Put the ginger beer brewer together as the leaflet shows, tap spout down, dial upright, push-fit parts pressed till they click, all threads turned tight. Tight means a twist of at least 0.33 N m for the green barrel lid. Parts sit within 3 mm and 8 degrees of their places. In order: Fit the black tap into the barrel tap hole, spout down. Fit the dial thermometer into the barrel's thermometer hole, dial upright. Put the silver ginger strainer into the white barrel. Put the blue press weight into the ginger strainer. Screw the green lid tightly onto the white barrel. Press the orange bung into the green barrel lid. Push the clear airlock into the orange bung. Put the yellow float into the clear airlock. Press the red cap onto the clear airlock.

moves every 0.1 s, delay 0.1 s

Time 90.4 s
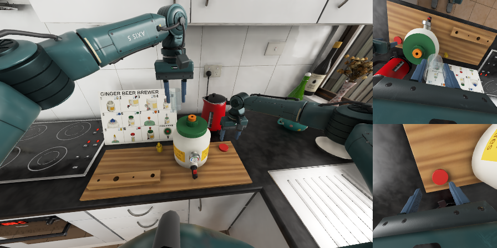C538 R556615367500600500401500489069e598543307 L494549351500600499401500490041e443514301

L524510510
L513511507
L504508505
hold
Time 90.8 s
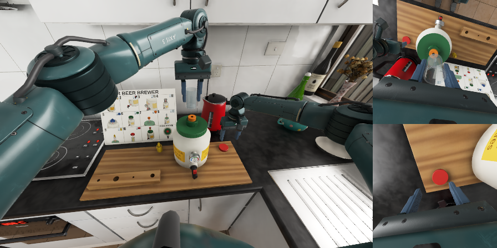C538 R556615367500600500401500489069e598543307 L506552356500600499401500489041e459517300

L500502501
hold
hold
hold
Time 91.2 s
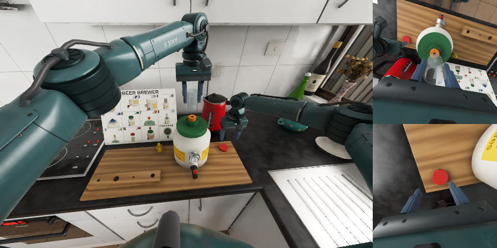C538 R556615367500600500401500489069e598543307 L506553356500600500401500489041e460517300

L500502499
L501504497
L501506497
L501506497
L501507498
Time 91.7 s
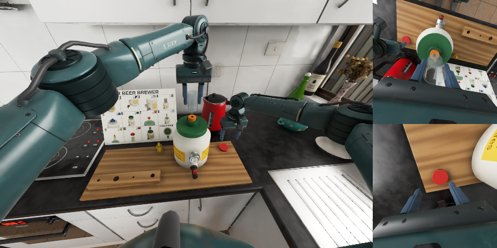C538 R556615367500600500401500489069e598543307 L506555356500600500401500489041e458518301

L501508499
L500509500
L500508500
L500505500
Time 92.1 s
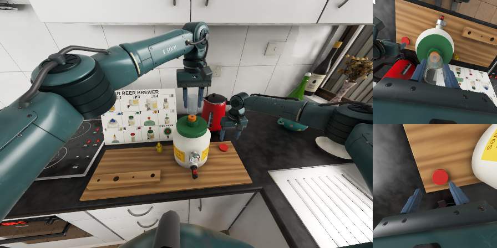C538 R556615367500600500401500489069e598543307 L507558355500600500401500489041e457519302

hold
hold
hold
L500504500
L500509500
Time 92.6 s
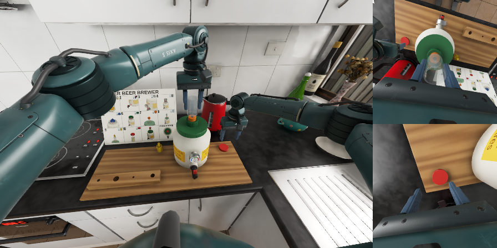C538 R556615367500600500401500489069e598543307 L507559355500600500401500489041e456520302

L500511500
L500511500
L500511500501500501500
L500515500500500501500
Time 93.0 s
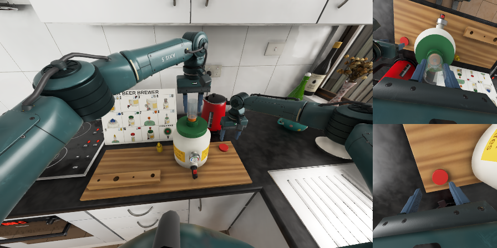C537 R556615368500600500401500489069e598543307 L507562355500600501401500489041e455521303

L500516501
hold
hold
L500511500
L500508500500500501500
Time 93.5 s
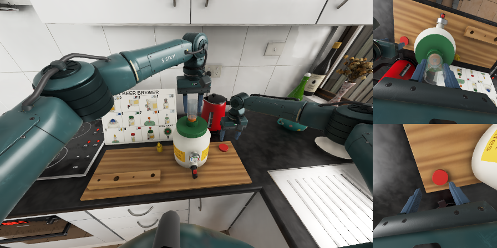C537 R556615368500600500401500489069e598544308 L507563356500600501401500489041e454522303

L500504500
L500501500500500501513
L500500500
hold
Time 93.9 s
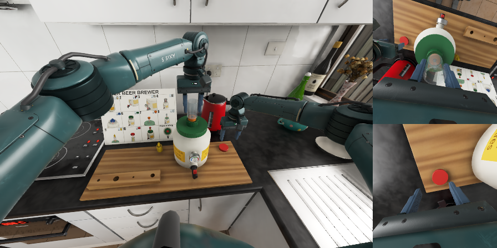C538 R556615367500600500401500489069e598543307 L507562355500600501401500489047e454521302

hold
L500497500
L500486500
L499472500
